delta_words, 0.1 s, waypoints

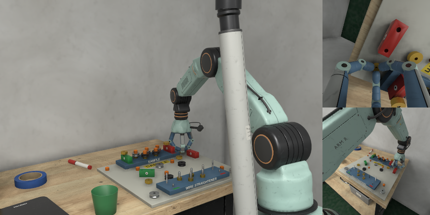R 80 490 1501, 0 100 0, -85 0 -53, 12, tips 0 -14 132, 12 7 132, -12 7 132. Base. Camera 509, 0 19 98, 100 2 0

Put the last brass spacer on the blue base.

R right 4 up 39 near 20 tipleft 1 close 12t500504498i495496497m505497497 B500500500
